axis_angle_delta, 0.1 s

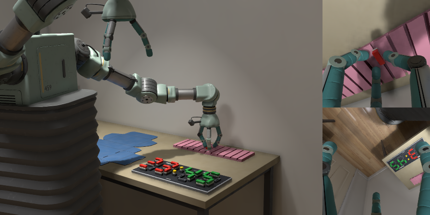R 383 -65 506, 0 0 -100, 0 100 0, 142, tips 0 -82 147, 71 41 147, -71 41 147. L 471 612 36, 0 -1 -100, -94 34 0, 30, tips 0 23 146, 20 -12 146, -20 -12 147. Base. Camera 898 -1109 590, -35 91 -21, 94 35 -3

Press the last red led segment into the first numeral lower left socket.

right position: 0.0 0.0 0.0; rotation: 0.95 -0.31 0.05 0.1
left position: 0.0 0.0 -0.7; rotation: 0.61 -0.20 -0.77 0.7; gripper: 3.0; index: 0.0 0.0 0.0; middle: 0.0 0.0 0.0
base: 0.0 0.0 0.0
